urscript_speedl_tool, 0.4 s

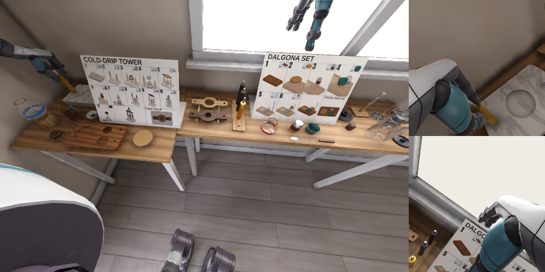R 294 173 489, -1 100 0, 1 0 100, 119, tips 21 -14 152, 30 130 154, 6 130 155. L -757 424 653, 0 100 0, -24 0 -97, 6, tips 19 -39 152, 24 -75 154, 9 -56 79. Base. Camera 556, 0 83 55, 100 0 0

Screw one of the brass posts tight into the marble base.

speedl(in_tool([0.000, 0.000, 0.000, 0.00, 0.00, 0.00]), a=5) # right
rq_move(0) # right
set_thumb([0.000, 0.000, 0.000]) # right
set_index([0.000, 0.000, 0.000]) # right
set_middle([0.000, 0.000, 0.000]) # right
speedl(in_tool([-0.001, 0.000, -0.002, 0.00, 0.00, 0.07]), a=5) # left
rq_move(255) # left
set_thumb([0.000, 0.000, 0.000]) # left
set_index([0.000, 0.000, 0.000]) # left
set_middle([0.000, 0.000, 0.000]) # left
set_base([0.000, 0.000, 0.000])
